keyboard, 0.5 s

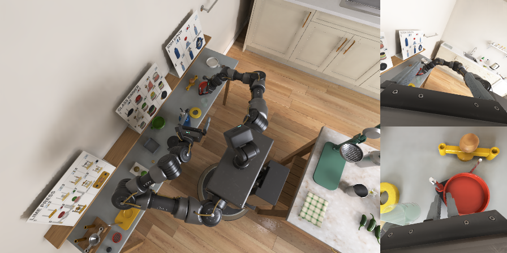R 22 1399 906, -50 86 10, 19 0 98, 14. L -28 859 404, 35 18 92, 93 -20 -31, 110. Base. Camera 2250, -6 92 38, 100 7 0

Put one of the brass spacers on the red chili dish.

R> d1 r60 s96 k2 e16 l4 z21
